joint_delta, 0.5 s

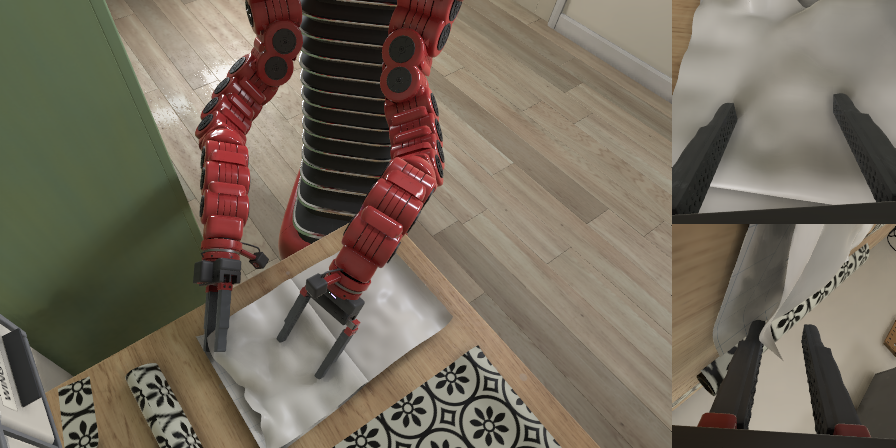R joints -31 7 29 21 34 -14 73, 796 -98 837, 92 17 -34, 15 67 73, 30. L joints -22 15 20 19 47 -28 163, 775 44 816, 59 -37 -72, -53 -85 0, 80. Torso joints 544. Camera 1039 149 1595, -56 -11 -82, -19 98 0

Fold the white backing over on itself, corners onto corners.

R499501500498503501495470 L497501499497496500495500
